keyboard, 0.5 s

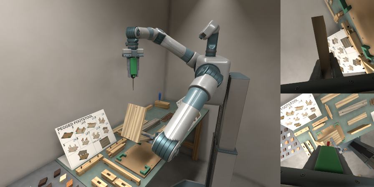R -45 206 1034, 0 100 0, 95 0 31, 42. L 12 641 1009, -80 1 59, -22 92 -32, 18. Base. Camera 823, 0 31 95, 100 -1 0

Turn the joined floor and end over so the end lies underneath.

R> x10 L> d14 r6 w18 i15 l12 x18
